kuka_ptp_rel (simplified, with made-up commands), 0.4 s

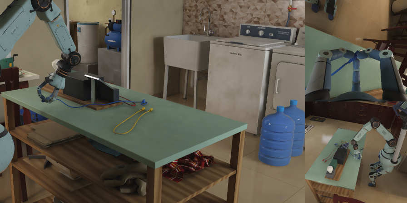R joints -17 35 103 26 58 -88, 347 218 42, -44 29 -85, 12 96 26, 11, tips 0 -14 132, 11 6 131, -12 7 132. Torso joints 255. Base. Camera -537 -1358 565, 69 67 -28, 70 -71 3

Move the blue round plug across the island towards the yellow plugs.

PTP_REL {A1 4.31, A2 -0.32, A3 0.66, A4 -2.17, A5 1.21, A6 -3.97}
GRIP(0.0)
SET_index({index_x 0.2, index_y 1.2, index_z 0.8})
SET_middle({middle_x -0.9, middle_y -1.0, middle_z 0.0})
